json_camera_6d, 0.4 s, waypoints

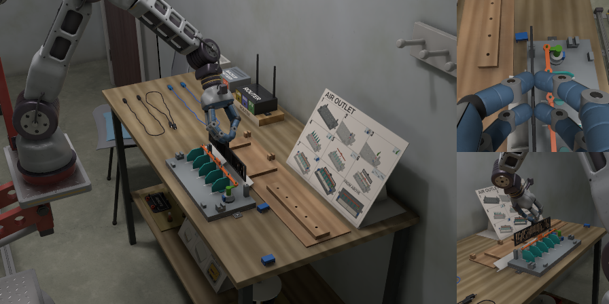R -2 -44 1648, 28 96 -9, -90 23 -36, 0, tips 18 -5 146, 18 8 146, -18 8 146, -18 -8 146. Base. Camera 980, -1 -85 -52
{"arm": {"position": [-0.002, -0.044, 1.648], "rotation": [0.322, -0.184, -0.929, -0.904, 0.232, -0.359], "gripper": 0.000, "thumb": [0.018, -0.005, 0.146], "index": [0.018, 0.008, 0.146], "middle": [-0.018, 0.008, 0.146], "ring": [-0.018, -0.008, 0.146]}, "base": [0.000, 0.000, 0.000]}

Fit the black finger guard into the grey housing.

{"arm": {"position": [-0.001, -0.039, 1.652], "rotation": [0.317, -0.183, -0.931, -0.904, 0.239, -0.355], "gripper": 0.000, "thumb": [0.018, -0.002, 0.145], "index": [0.018, 0.005, 0.145], "middle": [-0.018, 0.004, 0.144], "ring": [-0.018, -0.004, 0.144]}, "base": [0.000, 0.000, 0.000]}
